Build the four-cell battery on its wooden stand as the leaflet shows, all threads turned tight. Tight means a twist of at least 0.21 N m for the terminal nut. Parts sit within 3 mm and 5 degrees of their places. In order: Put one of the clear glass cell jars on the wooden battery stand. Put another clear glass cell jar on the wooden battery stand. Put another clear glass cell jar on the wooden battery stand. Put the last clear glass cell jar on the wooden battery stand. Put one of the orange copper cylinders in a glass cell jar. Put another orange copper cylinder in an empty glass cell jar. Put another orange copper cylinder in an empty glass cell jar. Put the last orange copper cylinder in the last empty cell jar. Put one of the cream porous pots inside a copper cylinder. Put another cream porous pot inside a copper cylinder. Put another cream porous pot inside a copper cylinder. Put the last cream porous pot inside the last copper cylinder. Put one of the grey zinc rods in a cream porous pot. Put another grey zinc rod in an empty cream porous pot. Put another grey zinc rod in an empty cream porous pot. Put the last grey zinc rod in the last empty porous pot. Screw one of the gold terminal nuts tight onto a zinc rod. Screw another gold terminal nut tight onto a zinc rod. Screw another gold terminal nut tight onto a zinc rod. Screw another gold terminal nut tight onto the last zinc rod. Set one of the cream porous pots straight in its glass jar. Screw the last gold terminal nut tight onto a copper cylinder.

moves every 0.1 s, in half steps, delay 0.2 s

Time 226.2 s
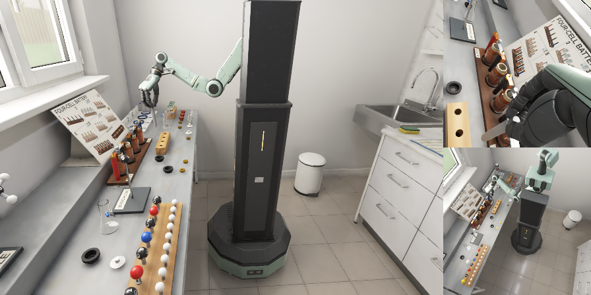C526 R401590572502600501441502420005t520543648i531566650m508569650r486551567e491568589

R465476405499494501500
R465474405
R465474405499496501500
R463478407499496501500
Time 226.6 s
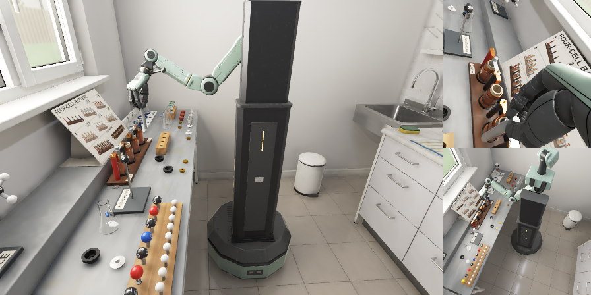C526 R393585551502600501444502417005t520543648i531566650m508569650r486551567e483562580

R465488408500496503500
R466500409500496503500
R472516421499496501500
R476528439
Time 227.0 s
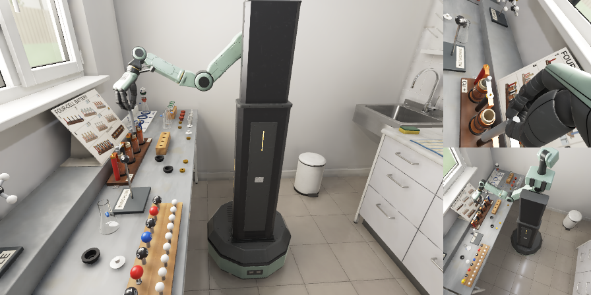C526 R385583531501600501446502416005t520543648i531566650m508569650r486551567e476554570

R485526462497498503500
R492516477
R496506493500500503500
hold
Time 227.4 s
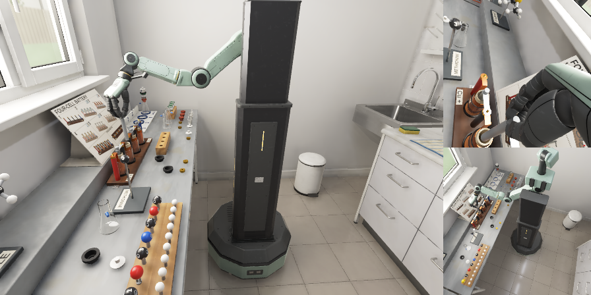C526 R381588520501600500448501415005t520543648i531566650m508569650r486551567e474551565

R501498501
hold
hold
R501500501499498501500
R501500501499496504500
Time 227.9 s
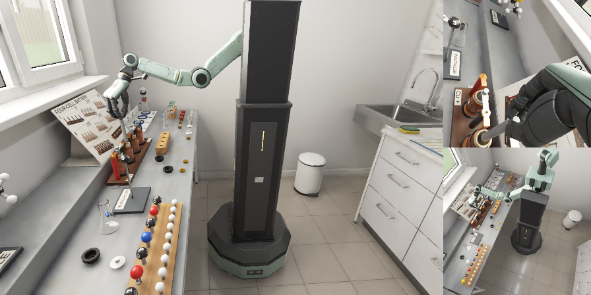C526 R381588520500600501448501415005t520543648i531566650m508569650r486551567e474551565

R500502500500496506500
R500502500500496506500
hold
R501498501500498500500
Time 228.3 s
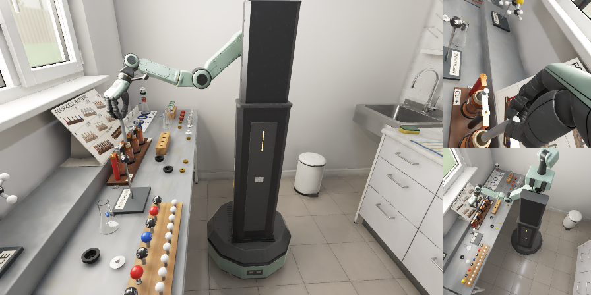C526 R381589520497600500450499413005t520543648i531566650m508569650r486551567e475552566

hold
hold
R501508499t500514495m499490495
R501518499
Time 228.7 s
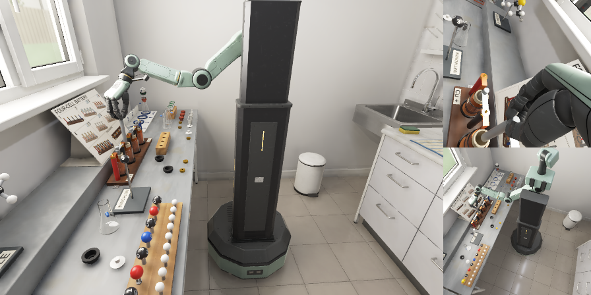C526 R381589520497600500451499413005t520543648i531566650m508569650r486551567e475552566

R501534499
R501548499
R503564500
R501572501
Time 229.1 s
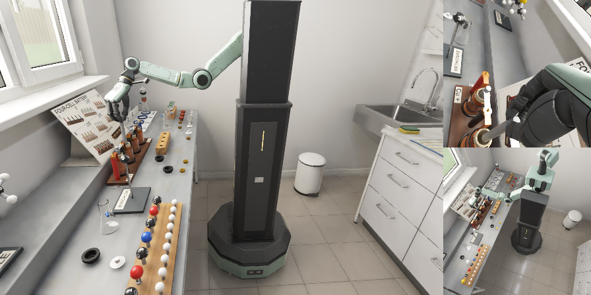C526 R381595520497600500451499413005t520543648i530566650m508569650r486551567e476553566

R501564501
R500548500
R500534500
R501524501
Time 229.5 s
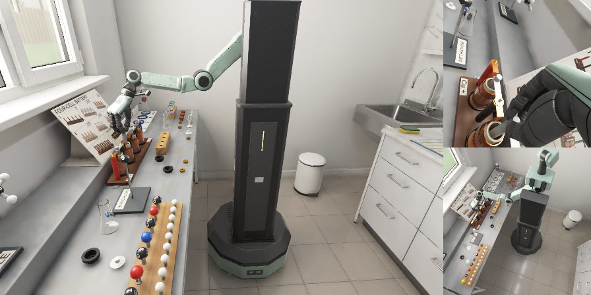C526 R381610520497600500451499413005t520543648i530566650m508569650r486551567e477554566

R501518501
R503514500
R501506499
R500500500
